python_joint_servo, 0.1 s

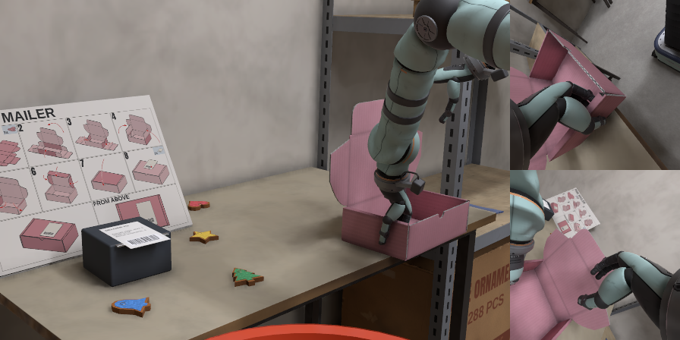R joints 94 59 -75 113 69 -68 82, 554 -69 255, 27 7 -96, 87 42 27, 43, tips 13 12 105, 18 67 105, 4 68 105. L joints 116 23 -143 82 -20 19 106, 536 80 26, 16 35 -92, -9 94 34, 5, tips 12 -29 103, 21 -46 103, 4 -47 102. Torso joints 238. Base. Camera -171 1102 471, 70 -67 -25, -69 -73 1
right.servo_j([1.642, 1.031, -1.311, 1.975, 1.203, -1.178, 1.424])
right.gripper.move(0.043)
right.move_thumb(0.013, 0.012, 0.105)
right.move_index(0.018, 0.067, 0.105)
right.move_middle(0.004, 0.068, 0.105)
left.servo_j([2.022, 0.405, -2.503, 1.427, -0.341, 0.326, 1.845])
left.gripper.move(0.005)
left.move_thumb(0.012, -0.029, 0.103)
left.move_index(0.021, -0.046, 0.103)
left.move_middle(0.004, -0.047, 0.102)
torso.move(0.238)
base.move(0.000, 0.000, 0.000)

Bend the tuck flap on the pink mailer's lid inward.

right.servo_j([1.696, 0.986, -1.310, 1.963, 1.206, -1.347, 1.639])
right.gripper.move(0.042)
right.move_middle(0.004, 0.066, 0.105)
left.servo_j([2.011, 0.385, -2.512, 1.405, -0.343, 0.334, 1.848])
left.gripper.move(0.000)
left.move_thumb(0.017, -0.058, 0.089)
left.move_index(0.017, -0.033, 0.097)
left.move_middle(0.004, -0.042, 0.100)
